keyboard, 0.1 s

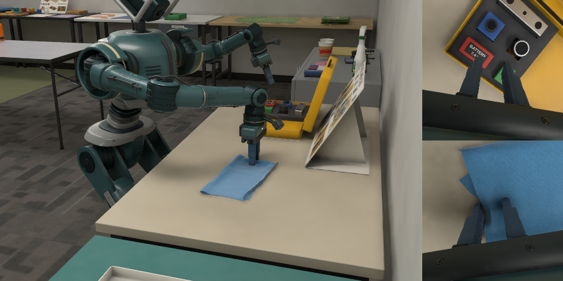R 130 585 1409, 0 100 -1, -40 0 -92, 27. L 239 451 1943, 37 93 4, 13 -1 -99, 28. Base. Camera 598, 0 35 94, 100 1 0

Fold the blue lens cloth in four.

R> a1 s2 x10
